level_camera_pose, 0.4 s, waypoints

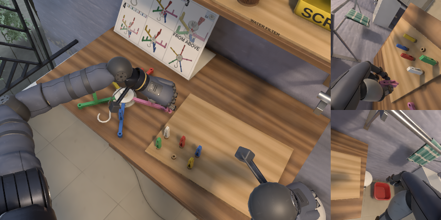R 278 675 201, 0 100 0, 92 0 40, 96, tips 15 -12 123, 21 106 124, 4 106 125, -13 107 122, -28 104 102. L 40 829 580, 26 90 35, -89 9 44, 0, tips 21 -43 124, 22 -71 128, 6 -36 72, -10 -40 66, -21 -39 60. Camera 957, 4 83 56, 100 -4 0
R570669300500600500592500540096t500500500i500500500m500500500r500500500l500500500 L510707395526590535411509544000t500500500i500500500m500500500r500500500l500500500

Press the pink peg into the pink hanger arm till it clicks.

L508720411523590537407509536000t501495498i500503500m500499499r500501501
